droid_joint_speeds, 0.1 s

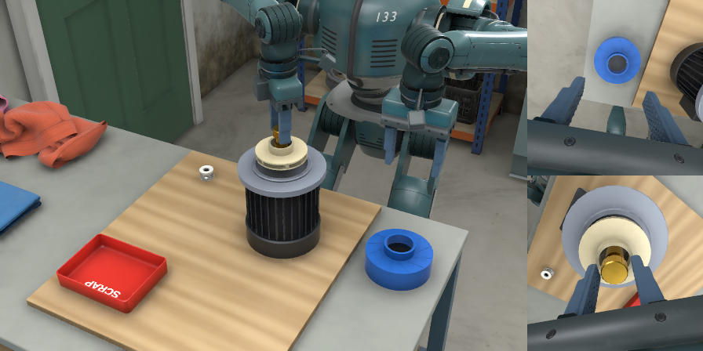R joints 123 4 -111 66 -52 89 99, 498 3 268, 0 0 -100, 69 72 0, 38. L joints 117 44 -99 84 -71 102 -140, 497 253 271, 0 -1 -100, 0 -100 1, 70. Torso joints 330. Base. Camera 1435 504 936, -70 -41 -59, -48 88 -3

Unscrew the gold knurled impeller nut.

[-0.12, 0.18, 0.24, 0.13, -0.23, 0.01, -1.16, 1.00, 0.00, -0.02, 0.00, -0.01, 0.00, 0.00, 0.01, 0.36, 0.000, 0.000, 0.000, 0.00]
